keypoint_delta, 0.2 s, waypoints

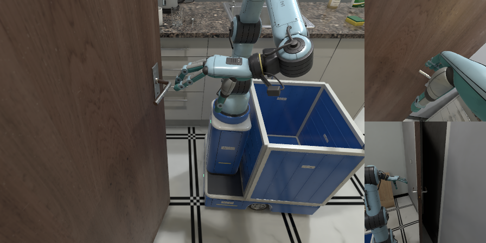R 51 398 520, -47 87 11, -86 -48 16, 114, tips 18 -13 147, 25 124 148, 5 125 149, -15 125 145, -33 123 122. Camera 1464, 0 69 72, 100 -1 0

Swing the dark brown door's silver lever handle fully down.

R462538528458497509482462511t500500500i500500500r500500500
